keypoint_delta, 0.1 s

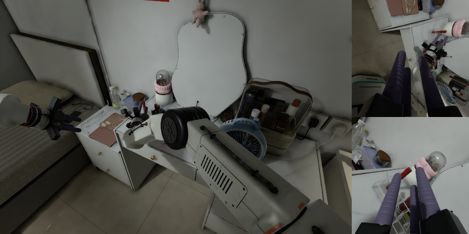R -189 571 753, -1 -1 100, -6 -100 -1, 36. L -392 454 476, 26 78 57, 35 -63 69, 32. Camera 679, 0 65 76, 100 0 0

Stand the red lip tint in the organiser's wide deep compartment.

R500475467501500500501500500 L500500500
